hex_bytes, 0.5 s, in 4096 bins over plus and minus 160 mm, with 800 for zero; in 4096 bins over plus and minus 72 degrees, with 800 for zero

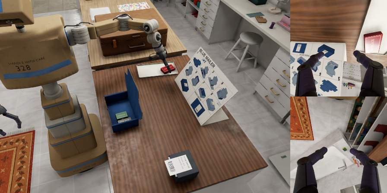R -666 849 532, 31 92 -23, 89 -19 42, 61, tips 0 -39 146, 0 39 146. L 161 871 1044, 44 89 -15, -17 25 95, 80, tips 0 48 146, 0 -48 147. Base. Camera 1865, 0 75 67, 100 -1 0

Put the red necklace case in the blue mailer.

80080080080080080084480080080080080080071FCF98796197CF6DC5D9800800800800800800800800800
